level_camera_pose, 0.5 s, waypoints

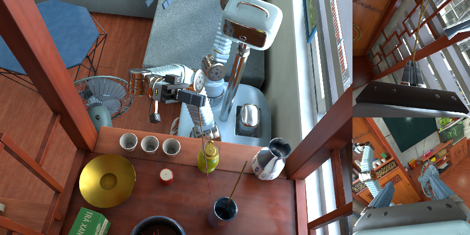R -85 1008 1187, -51 7 -86, -81 31 51, 94. L 68 665 425, 76 -38 -53, 64 59 49, 2. Camera 1966, 1 87 49, 100 -1 0
R479752547449507414419531551094 L517666356576462447564559549002

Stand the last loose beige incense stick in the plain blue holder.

L516656339555461426583514554000
